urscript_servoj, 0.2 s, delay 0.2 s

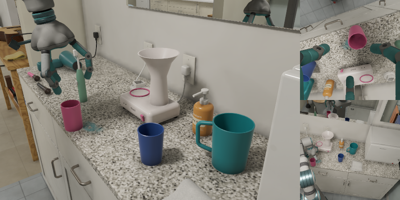R joints -72 -3 12 104 -8 61 -12, 268 444 183, 15 7 -99, 3 100 8, 104, tips 0 -62 179, 53 31 179, -53 31 179. Camera 661 -281 475, -16 89 -42, 99 17 -2
servoj([-1.2651, -0.0550, 0.2107, 1.8074, -0.1440, 1.0671, -0.2073])
rq_move(112)
set_thumb([0.000, -0.062, 0.179])
set_index([0.053, 0.031, 0.179])
set_middle([-0.053, 0.031, 0.179])

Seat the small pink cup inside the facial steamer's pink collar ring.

servoj([-1.2926, -0.0140, 0.2667, 1.8353, -0.1561, 0.9353, -0.1592])
set_thumb([0.000, -0.062, 0.180])
